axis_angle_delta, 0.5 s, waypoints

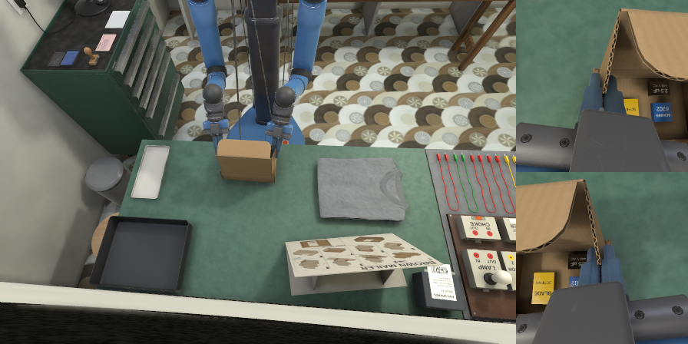R 575 -113 160, 70 10 -71, 14 -99 0, 6. L 574 114 160, 70 -11 -71, -16 -99 0, 6. Base. Camera 1107 158 1088, -43 -10 -90, -11 99 -6

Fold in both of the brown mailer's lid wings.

right position: -0.6 1.3 -0.5; rotation: 0.03 -0.28 -0.96 14.2; gripper: 0.0
left position: -0.6 -1.4 -0.5; rotation: -0.02 -0.29 0.96 15.2; gripper: 0.0
base: 0.0 0.0 0.0
